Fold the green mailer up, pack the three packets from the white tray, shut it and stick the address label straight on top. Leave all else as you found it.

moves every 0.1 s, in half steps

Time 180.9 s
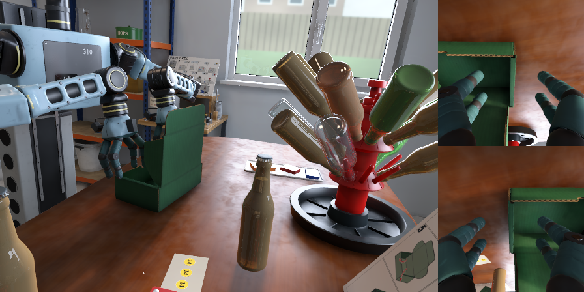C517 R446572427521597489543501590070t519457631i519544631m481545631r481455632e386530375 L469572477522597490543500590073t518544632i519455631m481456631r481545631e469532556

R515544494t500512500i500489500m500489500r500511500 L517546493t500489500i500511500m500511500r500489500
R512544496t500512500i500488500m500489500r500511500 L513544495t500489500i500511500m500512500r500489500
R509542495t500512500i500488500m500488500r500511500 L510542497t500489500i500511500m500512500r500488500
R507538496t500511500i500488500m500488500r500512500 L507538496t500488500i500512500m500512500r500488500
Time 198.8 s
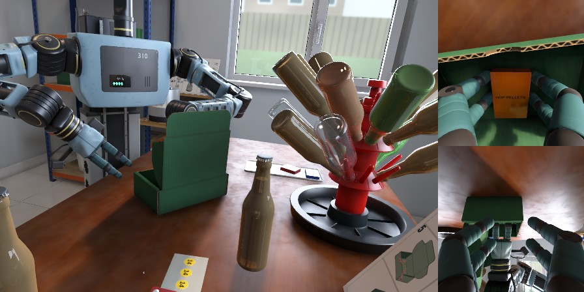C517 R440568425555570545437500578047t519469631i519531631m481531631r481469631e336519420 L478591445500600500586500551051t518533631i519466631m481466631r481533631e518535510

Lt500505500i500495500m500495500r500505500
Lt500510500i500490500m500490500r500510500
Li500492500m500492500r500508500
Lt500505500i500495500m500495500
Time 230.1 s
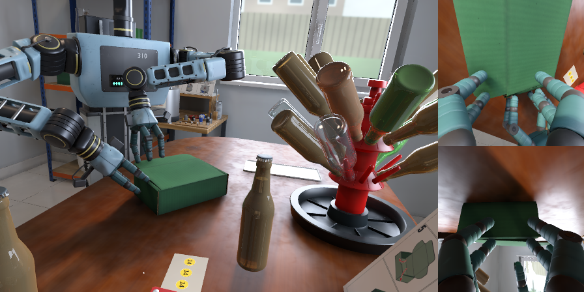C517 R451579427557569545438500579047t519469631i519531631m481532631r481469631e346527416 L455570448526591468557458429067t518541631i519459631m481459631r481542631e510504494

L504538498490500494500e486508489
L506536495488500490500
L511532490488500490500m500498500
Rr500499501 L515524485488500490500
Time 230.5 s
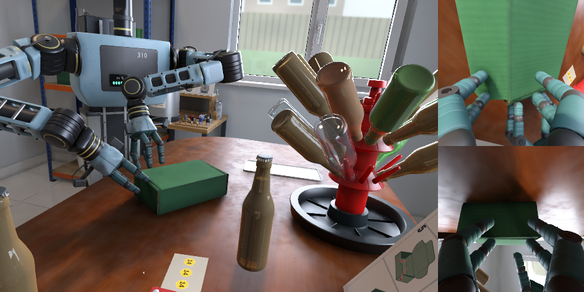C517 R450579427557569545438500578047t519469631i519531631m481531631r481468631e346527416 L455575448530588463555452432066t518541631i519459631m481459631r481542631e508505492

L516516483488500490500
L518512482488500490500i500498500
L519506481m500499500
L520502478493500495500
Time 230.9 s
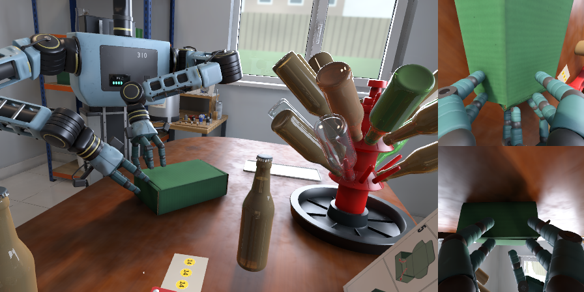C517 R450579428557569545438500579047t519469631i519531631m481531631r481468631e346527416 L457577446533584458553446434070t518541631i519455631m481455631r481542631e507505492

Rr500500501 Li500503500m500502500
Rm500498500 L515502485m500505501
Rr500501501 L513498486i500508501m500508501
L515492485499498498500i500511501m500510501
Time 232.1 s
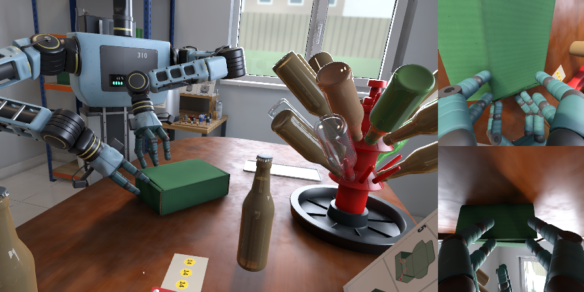C517 R451580427556569545438499578047t519469631i519531631m481531631r481469631e346527416 L461569441530587462555451432061t518541631i519465631m481464631r481542631e510502494

L514462484508500507500i500501500m500495500
Rm500501502 L516466483508500507500i500496500m500495499
Rr500499500 L511476487507500505500i500493500m500496500
hold
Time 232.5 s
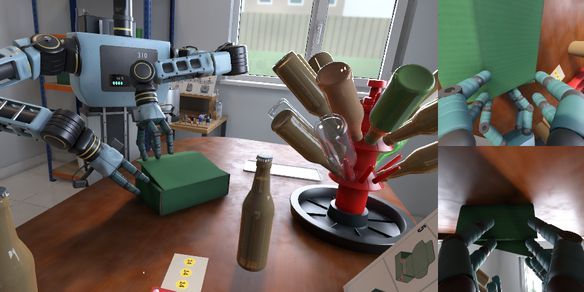C517 R451580427556569545438499578047t519469631i519531631m481530631r481469631e346527416 L463563439527590466557457430062t518541631i519463631m481458631r481542631e512500496

L504496498
hold
Rm500502502
Li500499500
hold
Rm500503502 Lm500501500
L501502502
hold
Rm500504501
hold
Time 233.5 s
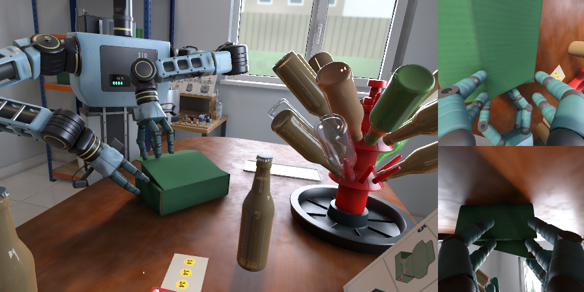C517 R451580427556569546438499578047t519469631i519531631m481530631r481469631e346527416 L463563438527591467557458429066t518541631i519459631m481458631r481542631e512499496

hold
R500506504 L497502511500498500500m500501500
R502496504m500504502 L491504518
R505494502497496504500 L486506525500496500500m500501501
R510494502500494504500 L483508527
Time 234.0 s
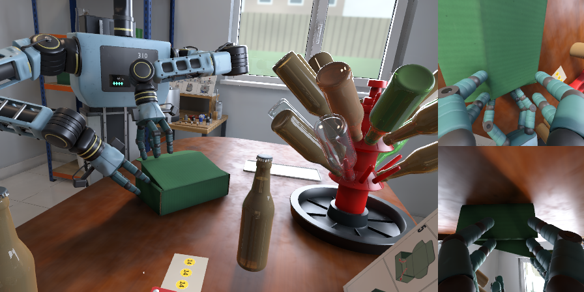C517 R451579427555570546437498578047t519469631i519531631m481532632r481469631e346527416 L461564441527591468558458430066t518541631i519459631m481459631r481542631e512500496

R510494502m500503501 L481510528
Rm500501500 L481510528m500499500
R503504501m500498499 L480512526
R501512502 L482514525m500498499
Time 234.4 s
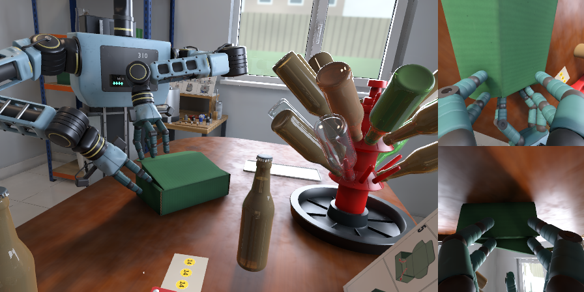C517 R452579427553570547436498577047t519469631i519531631m481533632r481469631e348528415 L458565445527591468558458430066t518541631i519459631m481460632r481542631e511500495

R499518503 L485524519
R500522504m500499499 L489534514499500498500
R500520504m500499499 L494540510497500499500m500498500
L497542506496500497500e488514490
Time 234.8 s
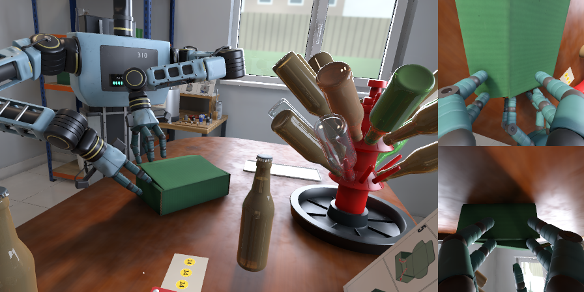C517 R452579427555570547436499577047t519469631i519531631m481532631r481469630e348528415 L456570447528590467558457431066t518541631i519459631m481458631r481542631e510503494

L501544502493500495500m500499500
L504542498489500492500
L508532494488500490500
Rm500498500r500499502 L512522489488500490500m500501500
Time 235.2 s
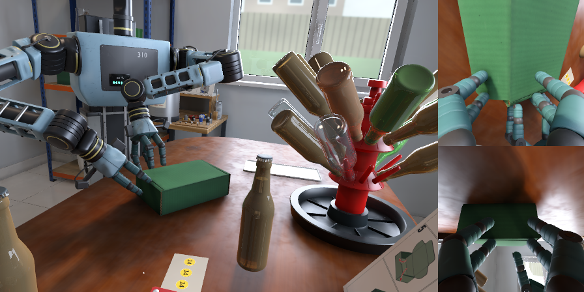C517 R452579427555569547436499577047t519469631i519531631m481532631r481469630e348528416 L457576446532587462556451433066t518541631i519459631m481458631r481542631e508505492

L513514486489500492500
L517510485489500492500i500499500
Rm500498501 L518504482492500493500
R501518502 L519502481
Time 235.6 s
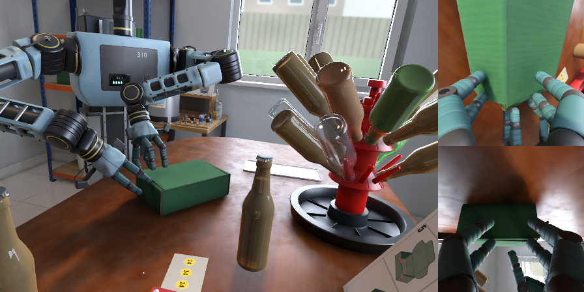C517 R452579427555569546436500577047t519469631i519531631m481531631r481468631e348528416 L458577445535584459554446435070t518541631i519456630m481455630r481542631e507505491

Rr500500502 L516500483i500502501m500504501
Li500505501m500506501
L512504489m500509501
Li500509501m500511501
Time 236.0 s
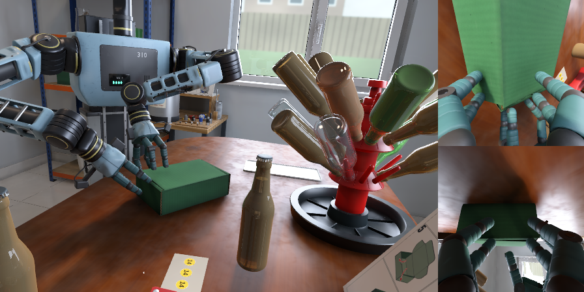C517 R452579427555569546436500577047t519469631i519531631m481531631r481468631e348528416 L459577444535584459554446435073t518541631i519452630m481452630r481542631e507505492

Li500510501m500512501
Li500512501m500514501
Li500513501m500515500
Rm500499500 Li500513501m500515500
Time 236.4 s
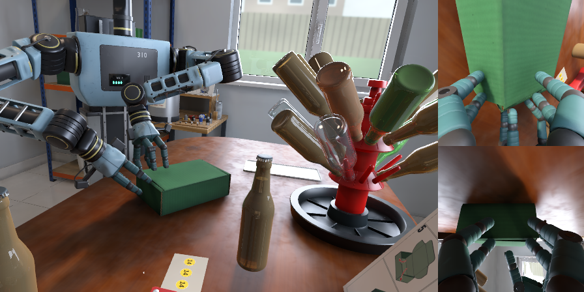C517 R452579427555569546436500577047t519469631i519531631m481530631r481467632e348528416 L459577444535584459554446435069t518541631i519456631m481455631r481542631e507505492

Rr500501501 Li500513500m500515500
Li500512500m500514500
Rm500501500r500503501 L508500494496498497500
L510498493m500513500
Rr500504501 L515492490497500499500m500513500
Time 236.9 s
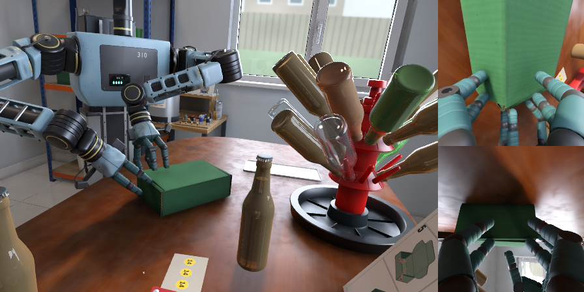C517 R452579426556569546436501577047t519469631i519531631m481530631r481466631e348528416 L459577444535584458554445436066t518541631i519459631m481458631r481542631e507505492

Rr500505501 L518488486
L519484485498502501500
Rr500506500 L519482485500500500500
L518480486501500502500i500507500
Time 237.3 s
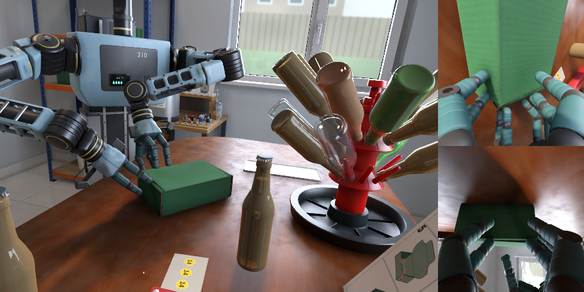C517 R452579426556569546436501577047t519469631i519531631m481531631r481465632e348528416 L461575443534584458553446435064t518541631i519462631m481459631r481542631e509503493

Rr500508500 L515478485503500501500i500505500
Rr500508500 L513478486504500503500
Rr500509500 L511480487504500503500i500504500
Li500502500m500510500
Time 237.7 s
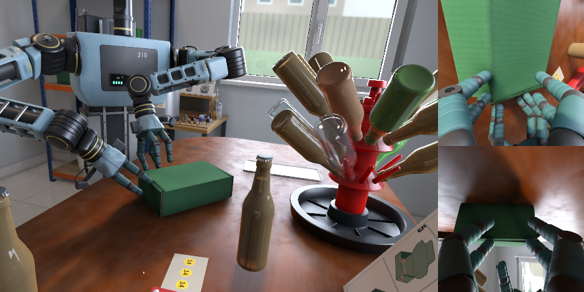C517 R452580426556569546436501577047t519469631i519531631m481531631r481466631e348528416 L462571441532586461554449433060t518541631i519465631m481463631r481542631e510502494

Rr500509500 Li500496500m500507500
Rr500509500 Li500494499m500502500
R497518508r500509501 Li500493499m500497500
Rr500510501 Li500495500m500495500
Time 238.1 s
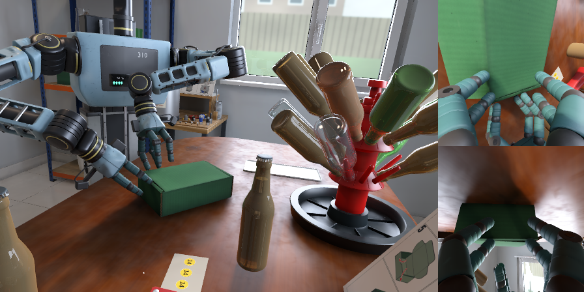C517 R452580426556569546436501577047t519469631i519531631m481531631r481467631e348528416 L463570440532586461554449433064t518541631i519461631m481467631r481542631e511501495

R497516508 L504500503t500502500i500495500m500492500r500502500
R497508508 L506500511500502500500t500503500i500495500m500490500r500503500
R497500508r500511500 L508502523499504498500i500496500m500489500
R504496507502504508500 L504502529497506499500i500498500m500489499
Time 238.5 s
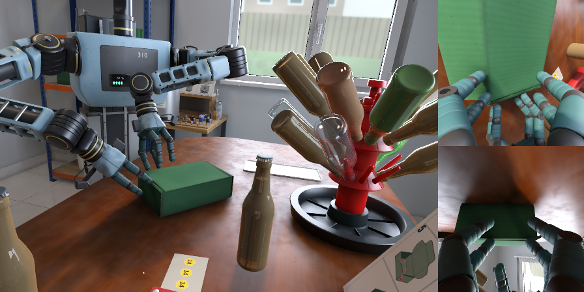C517 R452579426555570546436500577047t519469631i519531631m481531631r481467632e348528416 L463570441532586460554449433072t518544631i519456631m481459631r481544631e512501495

R509494504500508504500r500512499 L497504533
R511494503 L488506533497504499500m500494499
Rr500505499 L484508533496502497500m500497500
R504504503r500500499 L480510531m500501500e488500490
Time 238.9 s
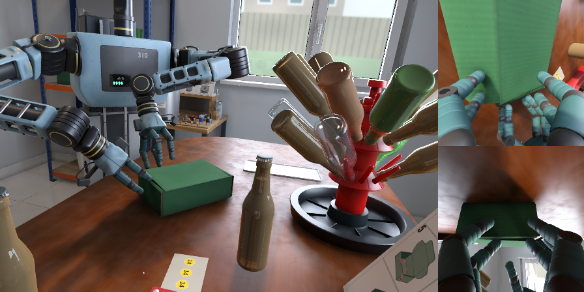C517 R453578426556570544439499579047t519469631i519531631m481531631r481478631e348528415 L462571446532585458552448432073t518544631i519455631m481452630r481544631e513501496

R501512502r500494500 L481510528m500503500
R499518503r500492500 L486508521i500501500m500504500
R499522503m500501500r500490501 L493504513
R501522502r500489501
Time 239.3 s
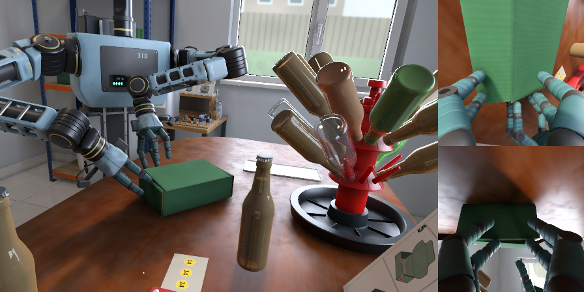C517 R453579426556570544439499579047t519469631i519531631m481530631r481475630e348528415 L460572450532584457551447433072t518544631i519456631m481455630r481544631e511501495

Rr500489501 Lm500501501
Rr500488501
Rm500503501r500487502 Li500499501
Rr500486502 Li500499500
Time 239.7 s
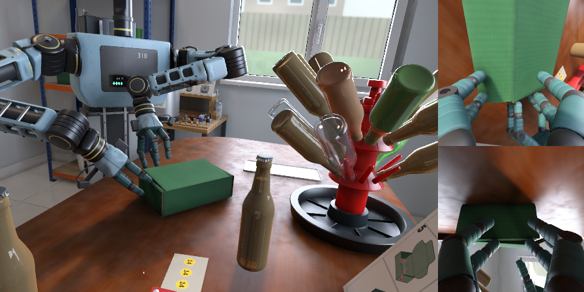C517 R453580427557569545439499579047t519469631i519531631m481530630r481475629e348529415 L460572450532585458551447433072t518544631i519456631m481455631r481544631e511501495

R502518499497502504500r500485502
Rr500483502
Rm500504502r500482503
Rr500481503
Rr500480503
Rr500480502
Rm500505501r500480502
Rr500480501 L501502497
Rr500479501
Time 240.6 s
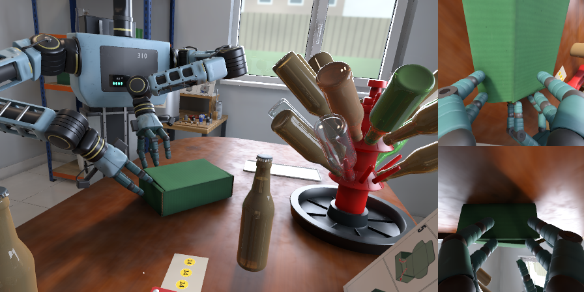C517 R453579426557569544439500579047t519469631i519531631m481530631r481471631e348529416 L459572450532585457551447433072t518544631i519456631m481456631r481544631e511501495

hold
Rm500505501r500480501 Lm500500499
Rr500480501
Rm500506501
L503502501
L500504504
L498506505m500500501
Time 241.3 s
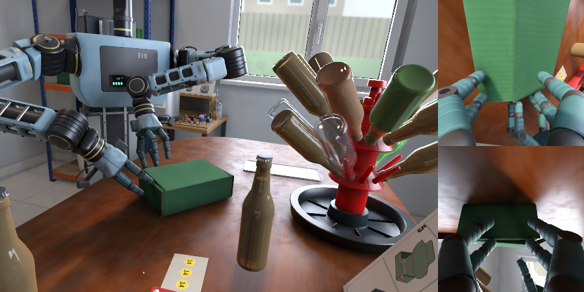C517 R453579426557569544439500580047t519469631i519531631m481531631r481469631e348529416 L459573450532585457551447433072t518544631i519456631m481456630r481544631e511501495

L496508509
Rr500480501 L497508506
Rm500506502 L498506505
hold
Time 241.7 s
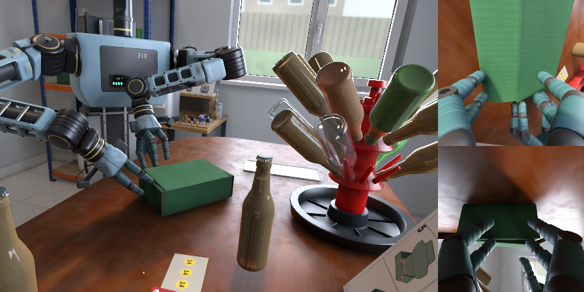C517 R453579426558569544439500580047t519469631i519531631m481530631r481468631e348529416 L458574451532585457551447433072t518544631i519456631m481456631r481544631e510502494

Rm500507502
Rm500507501r500482501
hold
L504502498
Rr500483500 L507506496m500499499
Rr500484500 L512512494
Rm500508501 L517514489499498498500m500499499
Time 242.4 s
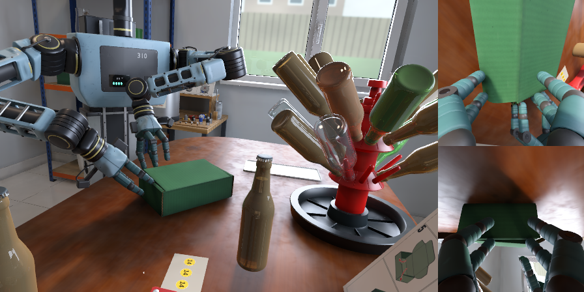C517 R453579426558569544439500580047t519469631i519531631m481531631r481467632e348529416 L458574451532585457551447433072t518544631i519456631m481456631r481544631e510502494

L519514484496498497500m500499500
Rr500485500 L519506481495500496500
L518498479
Rm500508500r500486500 L518490479i500503501m500502501
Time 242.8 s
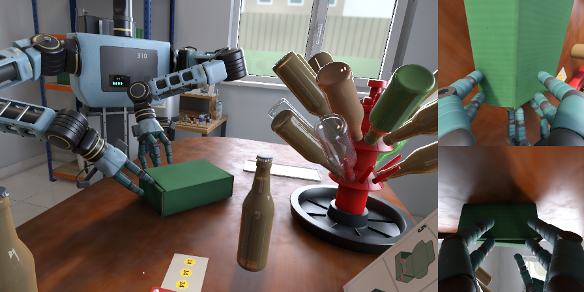C517 R453579426558569544439500580047t519469631i519531631m481531631r481467631e348529416 L461576449534583456551445434076t518544631i519452631m481452630r481544631e511503495

L518486479i500505501m500504501
L519482481500500500500i500506501m500505501
Rm500508501r500487501 L518482482i500508501m500507501
L518482482501500502500i500509501m500508501
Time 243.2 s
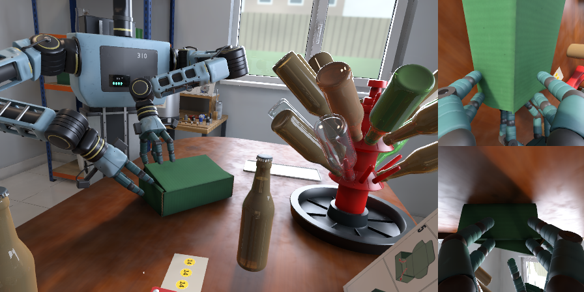C517 R453579426558569544440500580047t519469631i519531631m481531631r481467631e348529416 L463573446534584456551445434076t518544631i519452631m481452631r481544631e512501496

Rr500488501 L517482480502500504500m500508501
Rm500508501 L515480481504500503500i500506500
Rr500488501 L514480484504500503500m500503500
L516482483505500504500i500501500
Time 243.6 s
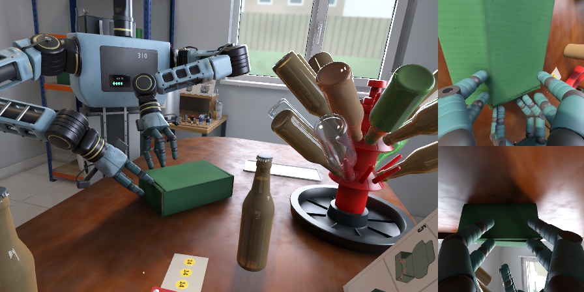C517 R453579426558569544440500580047t519469631i519531631m481531631r481467631e348529416 L465570443532585458551447433068t518544631i519460632m481458632r481544631e513500497

Rr500489501 L516484483505500506500i500497499
L517486480507500505500i500496499m500500499
L517488480507500505500i500496500
Rm500508502r500489502 L513492486506500503500m500499499
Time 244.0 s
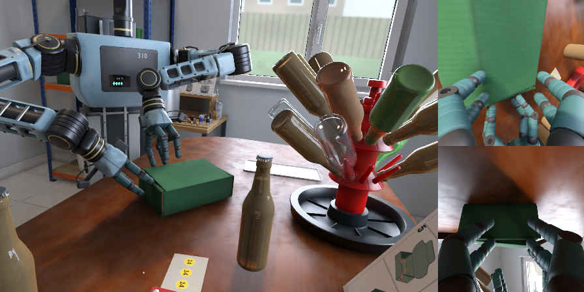C517 R454579426558569544440500580047t519469631i519531631m481532631r481468631e348529416 L468567440530587461553451431071t518544631i519457631m481458631r481544631e515499499

L509494491m500499500
Rr500490502
Rm500507501 Lm500501501
hold
R500520504r500490501
